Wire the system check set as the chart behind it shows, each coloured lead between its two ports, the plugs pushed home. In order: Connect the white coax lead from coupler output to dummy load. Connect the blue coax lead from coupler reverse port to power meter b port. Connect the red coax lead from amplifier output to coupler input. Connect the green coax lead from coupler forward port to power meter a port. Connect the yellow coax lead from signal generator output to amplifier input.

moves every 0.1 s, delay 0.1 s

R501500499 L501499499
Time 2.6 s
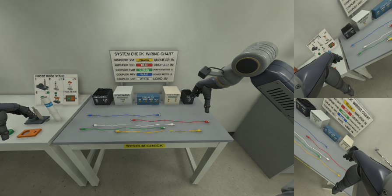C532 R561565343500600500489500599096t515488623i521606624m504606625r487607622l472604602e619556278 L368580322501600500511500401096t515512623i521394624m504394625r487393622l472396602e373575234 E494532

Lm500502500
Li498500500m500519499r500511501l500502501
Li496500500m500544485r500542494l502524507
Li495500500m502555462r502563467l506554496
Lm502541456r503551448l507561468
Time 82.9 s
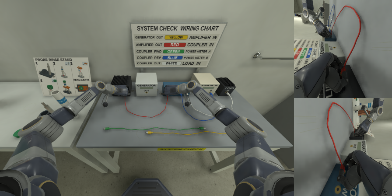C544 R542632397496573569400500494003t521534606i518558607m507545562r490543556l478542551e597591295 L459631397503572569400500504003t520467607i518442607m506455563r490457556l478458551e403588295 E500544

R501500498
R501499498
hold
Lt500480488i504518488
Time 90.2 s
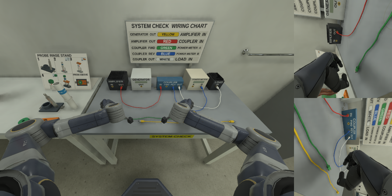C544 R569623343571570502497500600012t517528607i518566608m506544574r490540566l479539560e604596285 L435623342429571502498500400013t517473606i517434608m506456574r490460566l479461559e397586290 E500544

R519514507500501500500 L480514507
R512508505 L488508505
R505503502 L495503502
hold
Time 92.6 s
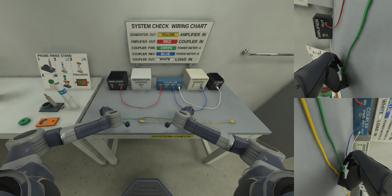C544 R576641345571571500499500600011t516528607i518566608m506544574r490540566l479539560e606602277 L427642345429571498503500400012t517472606i517434608m506456574r490460566l479461559e396594284 E500544

Rt505498501
Rt503503500i500496500 Lt501496500i501504500
Rt501505500i500495500 Lt501495500i501505500
Ri501495500
Rt501504500i501495500 Li500505500
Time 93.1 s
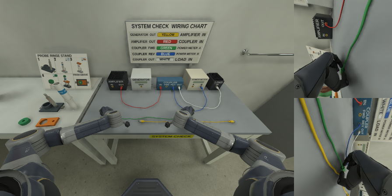C544 R576641345571571500499500600008t516530607i518562608m506544574r490540566l479539560e606602277 L427641345429571498503500400007t518469606i518437608m506456574r490460566l479461559e396594284 E500544

Ri501495500 Lt500499500i500505500
Rt501503500i500495500 Lt500499500i500505500
Rt502500499i500499499 Lt500502500i500501500
Rt502505498i501495497m500500499r500500499l500500499 Lt501497498i501504498m500500499r500500499l500500499
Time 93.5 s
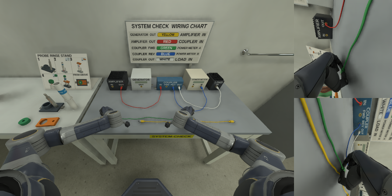C544 R576641345571571500499500600004t516532607i518558609m506544574r490540566l479539560e606602277 L427641345429571498503500400004t517467606i518441608m507456574r490460566l479461559e396594284 E500544

Rt503510495i502490494m500500497r500500497l501500497 Lt501492496i502507496m500500497r500500497l500500497
Rt502513494i502488493 L501500499t501489495i502510494
R499499499m500500497r500500497l501501497 L501499499m500500497r500500497
R498492500m500500497r500500497l501500497e500495505 L502492499t501489495i502511494m500500497r500500497l501499498
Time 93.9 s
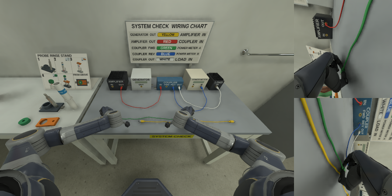C544 R576641345571571500499500600003t516533606i518558608m507544571r490540563l479539557e606602277 L428641345429571498503500400003t518466606i518441607m507456571r490460563l479461557e396594284 E500544

R496483500t503512494i503487493m500500497e500492508 L503482499t501493497i502508497m500500497l501499498
R494473499m500500497r500500497l500500498e500491510 L505472499500501500500t500496498i500505498m500500497r500500497l501499498
R492467499500497500500e500489511 L508467500500503500500m500500497r500500497l500500498
R488467501500491500500m500500497r500501497l500500498e502487509 L513467502500509500500i500505497m500500497l500500498
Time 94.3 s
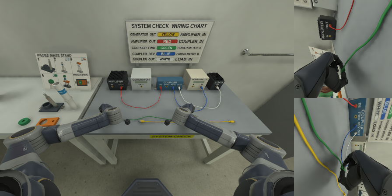C544 R574633345571571501499500600003t517533607i518557609m507544568r490540560l479539554e606599279 L429633345429571498502500400002t518466606i519442608m507456568r490460560l479460554e395591285 E500544

R484470503500486500500e504486506 L517470503500515500500m500500497r500499497l500500498
R482476505500483500500m500500497r500501498l500501498e505486504 L518476504500518500500
R482482505501482500500e507488500 L518482505500519500500m500499498l500499499
R482485505501481500500m500501498r499501498 L517485505500519500500r499499499l500499499
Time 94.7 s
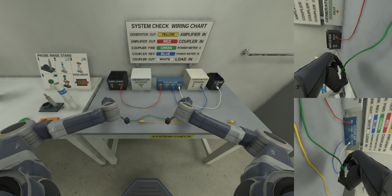C544 R566621348569571516477500597003t518533607i518557609m507544564r490541558l479540552e608593282 L437621347431571514479499402003t518466606i518442608m507456564r491459557l479459552e394584287 E500544

R482485505500480500500 L517485505500519500500i501506497
R482485505500480500500m500501499r500501499l500501499 L517485505501520500500t501494497i502507496r499499499e492486494
R483484505500481500500 L517484505501520500500t501493497i502508496r500499499
R483484505500481500500 L517485505500520499500t501492496i502509495
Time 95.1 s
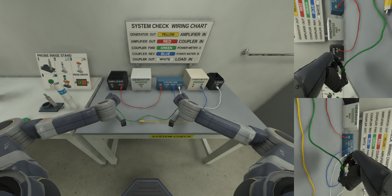C544 R558615351561570536450500586003t518533607i518557609m507545563r490542556l478541551e611589281 L444615351438570534452500412003t518466606i519442608m507455563r490458556l478459551e390579285 E500544

R483485505500481501500 L517485506500519499500t501490495i501510494
R483485505500481501500 L517484506500519500500t501489495i501511494
R483485505500481500500e508485497 L516484505500520500500
R484484506500481500500e507483498 L516485506500520500500
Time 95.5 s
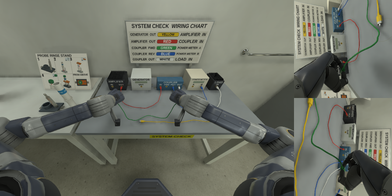C544 R550608354549571551427500569003t518533607i518557609m507545563r490542556l478541551e614584279 L453608354450570551428499430003t518466606i518442608m507455563r490457556l478459551e387574282 E500544

R484484506500480501500e506484497 L516485506500519499500
R483485506500480501500e505485498 L516485506500519499500
R483485506500481500500e504483501 L516485506500520500500
R484485507500481500500 L515485506500520500500
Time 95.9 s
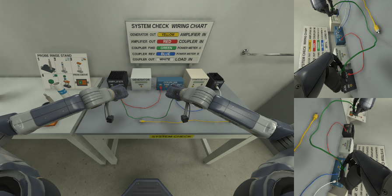C544 R541601358530571564409501541003t518533607i518557609m507545563r490542556l478541551e617575279 L461601358470571564409499458003t518466606i518442608m507455563r490457556l478459551e384565280 E500544

R484485506500481500500 L516485506500520499500
R484484506500481501500 L516484507500520499500
R484485506500481501500 L516484507500519500500
R485487506500482500500 L514486506500517500500
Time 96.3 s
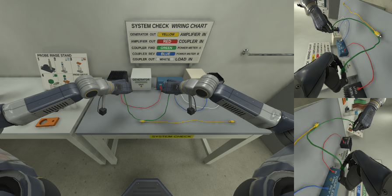C544 R534595361513571569402500518003t518533607i518557609m507545563r490542556l478541551e617570280 L468595361487571569402500482003t518466606i518442608m507455563r490457556l478459551e384559280 E500544

R488489505501485500500 L512489505500515500500e505503508
R492493502501491500500e497500505 L507494502500509500500
L503497499
L501499498500501499500t501491495i502510494m500500499
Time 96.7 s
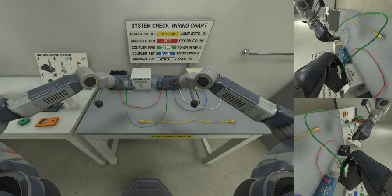C544 R529591363500570571400500500003t518533607i518557609m507545563r490542556l478541551e615569283 L473591363499571571400500499003t518466606i518442608m507455563r490457556l478459551e386558282 E500544

Lt500495497i501506496
Lt500496498i501505497
hold
hold
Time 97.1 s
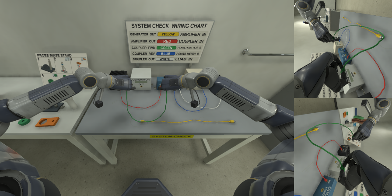C544 R529591363500570571400500500003t518533607i518557609m507545563r490542556l478541551e615568283 L473591363500571571400500500003t518466606i518442608m507455562r490457556l478459551e386559282 E500544

B500499500
B502492500
B506480500
B510468499
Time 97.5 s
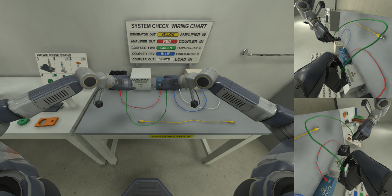C544 R530591363500570571400501500003t518533607i518557609m507545563r490542556l478541551e616568283 L473591364501571571400501500003t518466606i518442608m507455562r490457556l478459551e387559282 E500544

B514458499
B516450499
B518444499
B519440499
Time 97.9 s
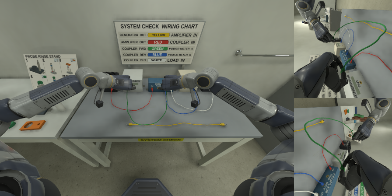C544 R530591364500571571400500500003t518533607i518557609m507545563r490542556l478541551e612569282 L473591364500571571400500500003t518466606i518442608m507455562r490457556l478459551e383559281 E500544

B519440499
B518442499
R500499499 B517446499
B515453499
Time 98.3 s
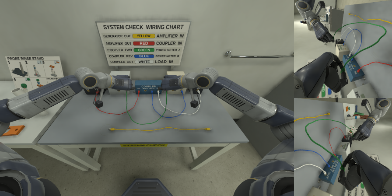C544 R529591363500570571400500500003t518533607i518557609m507545563r490542556l478541551e612568282 L473591363500571571400500500003t518466606i518442608m507455562r490457556l478459551e382559281 E500544

B512462499
R497499498500500500500 B508473500
B504485500
hold
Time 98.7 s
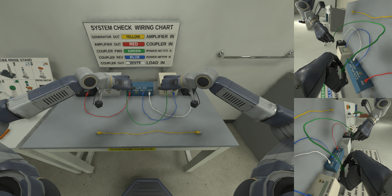C544 R529591363499571571400500500003t518533607i518557609m507545563r490542556l478541551e613568282 L472591363500571571400500500003t518466606i518442608m507455562r490457556l478459551e384559281 E500544

hold
hold
hold
hold
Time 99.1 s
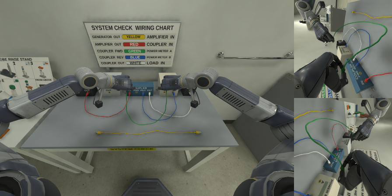C544 R530591363500570571400500500003t518533607i518557609m507545563r490542556l478541551e616569283 L473591363500571571400501500003t518466606i518442608m507455562r490457556l478459551e387559282 E500544

L502499499
hold
hold
hold
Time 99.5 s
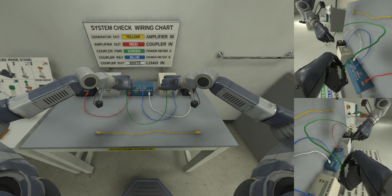C544 R530591363500571571400500500003t518533607i518557609m507545563r490542556l478541551e615569283 L473591363500571571400500500003t518466606i518442608m507455562r490457556l478459551e386559282 E500544

hold
hold
hold
R502506504t501514492i503486491r499501500 L502506504t500495498i501507497
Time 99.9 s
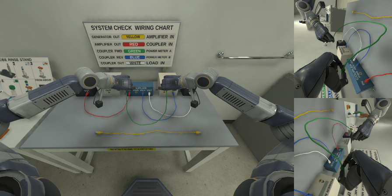C544 R530591363500571571400500500003t518533607i518557609m507545563r490542556l478541551e615569283 L473591363500571571400500500003t518466606i518442608m507455562r490457556l478459551e386559282 E500544

R504514510t502518489i504482488 L505514510t500493496i502509495m500500501
R507524519t502519488i504481487 L508524518t500492496
R509531525t502520488 L510532524t500491496i502510495e515516519
R510535528500499500500 L511537527500499500500t501490495i502511494
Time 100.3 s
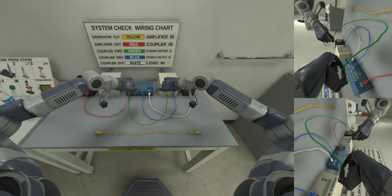C544 R532599370500571571400500500003t518533607i519557609m507545563r490543556l478541551e614573284 L475599370500571570400500500003t518466606i519442608m507455563r490457556l478459551e389563286 E500544

R511536528i504480487 L511537527t501488495i502512493
R508534526 L509534526t502486493i503514491
R505529524e486515511 L505529525t502484492i503516490
R502523521 L502524521t502482490i504517489e515516511
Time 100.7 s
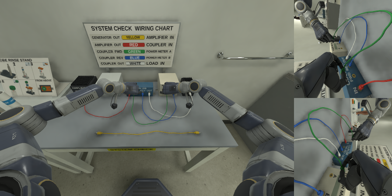C544 R536615382499571571400500499003t517533607i518557609m507545563r490543556l478541551e609584286 L479616382500571570400500499003t518466606i518442608m507455563r490457556l478459551e397573294 E500544

R500517516 L501517516501500500500t502481489i504519487m500500499
R499508509 L500509509t502482490i504517488
R500502503 L500503503t502487493i503513492r500499499l500499499
Lt501491496i502510495
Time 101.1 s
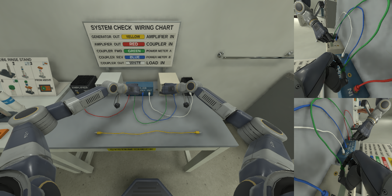C544 R536621388499571571400500499003t517533607i518557609m507545563r490543556l478541551e604587290 L480622388500571571400500499003t518466607i518442608m507455562r490457556l478458551e402577297 E500544

R500499499
hold
Li501509494
R500500499 L499500499
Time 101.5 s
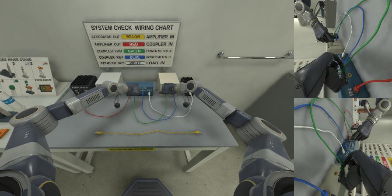C544 R536621389499571571400500499003t517533607i518557609m507545563r490543556l478541551e604587290 L480621388500571571400500499003t518466607i520442609m507455562r490457555l478458550e402577297 E500544

R500505500 L500505500
R500512501499499500500 L500512502
R500517503 L501518503500501500500
R500520504499498500500 L501519505
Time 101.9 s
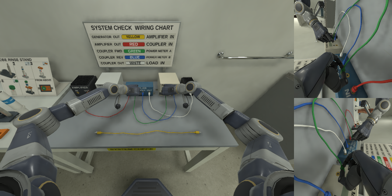C544 R536625389499571570400500498003t517533607i518557609m507545563r490543556l478541551e603588291 L480625389500571571400500499003t518467607i519442608m507455562r490457555l478458550e403579298 E500544

R500516505 L501516506
R500510506 L501510506500501500500
R499504504500500500500 L500504504
R499501501
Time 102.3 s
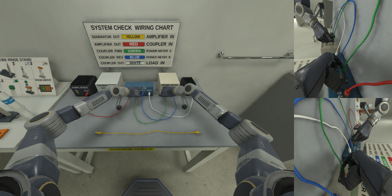C544 R536631392497572570400500496003t517533607i518557609m507545563r490543556l478541551e599592291 L480631392501571570400500501003t518467607i519442608m507455562r490457555l478458550e406585298 E500544

L500499499
hold
hold
R500498501500501500500 L500499501501500501500
R500498503500502500500 L500499503501501501500
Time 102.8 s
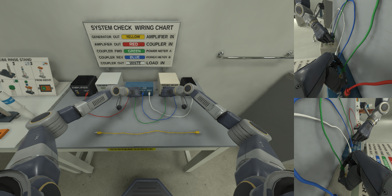C544 R536631393498572569400500497003t517533607i518557609m507545563r490543556l478541551e599592292 L480632393500571571400500501003t518467607i519442608m507455562r490457555l478458550e407586298 E500544

R500499503 L500499504
R500499503e497496505 L500499503
R500499503 L501498503500501500500
R501499503500499500500 L500499503t501489494i502511493r500500501l500501501
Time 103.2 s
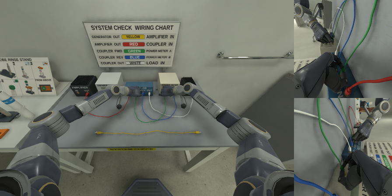C544 R536631394499572569400500498003t517533607i518557609m507545563r490543556l478541551e598591293 L480631394501571571400499502003t518467607i519442608m507455562r490457555l478458550e408586299 E500544

R501499504 L500499504501501500500t501487493i502513492
R501499504500499500500 L499499504t501485492i502514491
R502499504 L499499504500501499500t501483491i502516490
R502499504501499500500 L500500504t501481490i501517488
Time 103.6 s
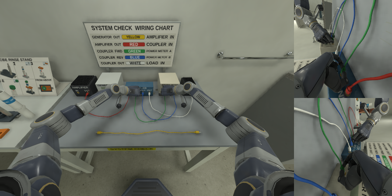C544 R536631395497572569400500496003t518533607i518557609m507545563r490543556l478541551e597591295 L480631396502570571400499504003t519467606i520443608m507455562r490457556l478458551e409587300 E500544

R502500504 L500500504500501500500t501480489i503518488
hold
hold
R502500504501500500500 L499499504
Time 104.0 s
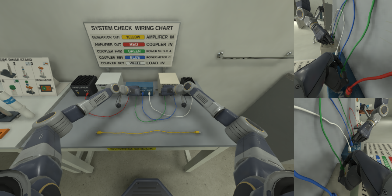C544 R536631396497572569400500495003t518533607i518557609m507545563r490543556l478541551e597591295 L480631396504571571400500505003t520467606i518442608m507455562r490457556l478458551e410588301 E500544

R502500505502500500500 L499499505
R502500506502500500500 L499499506
R502499507502500500500 L499500507501500500500
R502500507503501500500 L498500508
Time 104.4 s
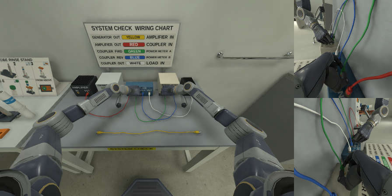C544 R536631397496571571400500494003t519533607i518557609m507545563r490543556l478541551e596592296 L480631397504571571400500505003t520467606i518442608m507455562r490457556l478458551e410588301 E500544

R502500507503501500500 L498500508
R502501507503500500500 L499500509
R502501508 L499500508
R502500508503501500500 L499499507500500500500
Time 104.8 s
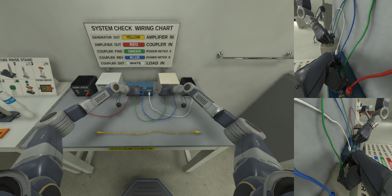C544 R536631398496568573400500494003t520533607i518557609m507545563r490543556l478541551e596593295 L480631398504570571400500506003t520467606i518443608m507455562r490457556l478458551e411588302 E500544

R501500507 L499500508
hold
hold
R501500503 L499500505e500495502
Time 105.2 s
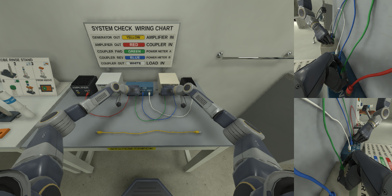C544 R536631399496567574400500495003t520533607i518557609m507545563r490543556l478541551e596594296 L480631399504571571400500506003t521467606i518443608m507455562r490457556l478458551e412588302 E500544

R501500501t499519489i505480485 L499500502e498496501
R502500499 L499500500
R502500497 L499500497
R501500497
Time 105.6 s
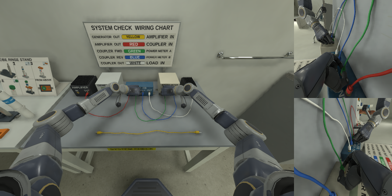C544 R536631397496566575400500495003t519533607i518557609m507545563r490543556l478541551e596594294 L480631397504570571400500506003t521467607i518443608m507455562r490457556l478458551e411587301 E500544

L500500498
hold
R501499498
Rt499515491i503484489 Lt500485491i503514491
Rt499505498i501494497 Lt500495497i501505497
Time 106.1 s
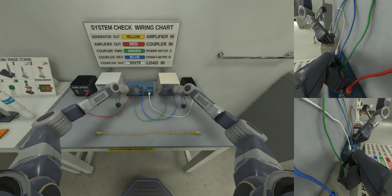C544 R536631397496566575400500495003t519533607i518557609m507545563r490543556l478541551e597594293 L480631396504570571400500506003t520466607i518442608m507455562r490457556l478458551e410587300 E500544

Rt500499500i500501500 Lt500501500i500499500
Rt501497500i499502500 Lt500502500i499498500
Rt501496501i499503499 Lt501504502i500496500
Rt501495501i500504499 Lt500505501i499496500
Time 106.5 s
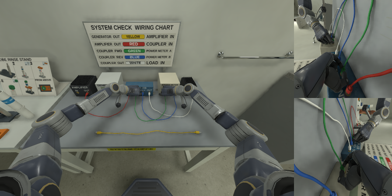C544 R536631396497566575400500495005t518532607i518559610m507545563r490543556l478541551e597594292 L480631396504570571400500506005t520468607i518441608m507455562r490457556l478458551e410587300 E500544

Rt499494500i499510499m500499505r500498503l500500503 Lt498506499i499492499m500501505r500502503l501502502
Rt499497499i499507499m500499506r500499503l500499503 Li499494500m500501506r500501503l501503503
Rm500500506r500498507l501498506 Lt497503500m500500506r500502507l501502505
Rt499501499m500500506r500500504l500499504 Lt498502500m500500506r500500504
